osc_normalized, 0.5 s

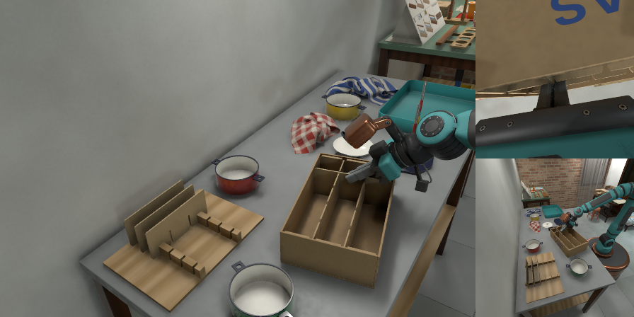R 625 -84 78, 76 9 -64, -12 99 0, 2. Camera 425 699 650, 47 -70 -54, -85 -52 -7

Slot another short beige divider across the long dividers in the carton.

[0.001, 0.002, 0.002, 0.000, 0.000, 0.000, 0.63]
